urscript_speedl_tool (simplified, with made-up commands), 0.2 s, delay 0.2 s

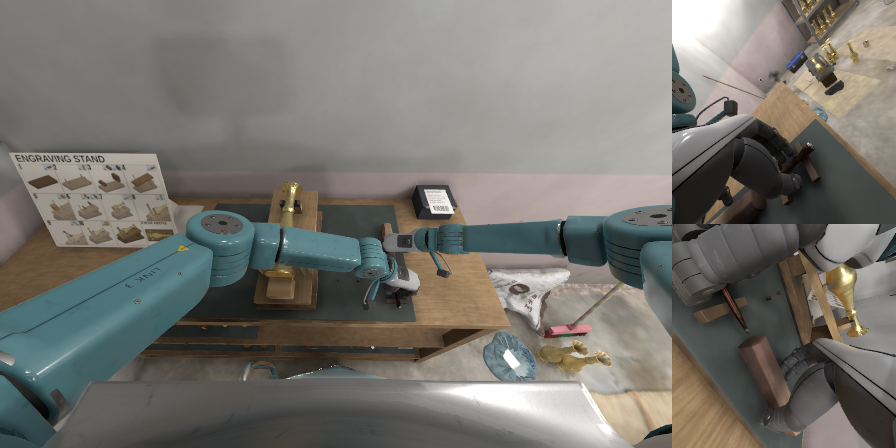R 169 611 388, -2 86 51, -100 -5 4, 54, tips 15 12 124, 24 81 125, 7 81 125. L 171 613 237, -1 100 8, -100 0 -3, 27, tips 15 -26 125, 24 -68 126, 6 -68 126. Base. Head 0 52. Camera 643, 0 79 61, 100 0 0

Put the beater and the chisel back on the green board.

right: speedl(in_tool([0.000, 0.000, 0.000, 0.00, 0.00, 0.00]), a=5)
right: rq_move(110)
right: set_thumb([0.000, 0.000, 0.000])
right: set_index([0.000, 0.000, 0.000])
right: set_middle([0.000, 0.000, 0.000])
left: speedl(in_tool([-0.002, 0.000, -0.030, 0.00, 0.00, 0.00]), a=5)
left: rq_move(182)
left: set_thumb([0.000, 0.000, 0.000])
left: set_index([0.000, 0.000, 0.000])
left: set_middle([0.000, 0.000, 0.000])
set_base([0.000, 0.000, 0.00])
set_head([0.00, 0.00])
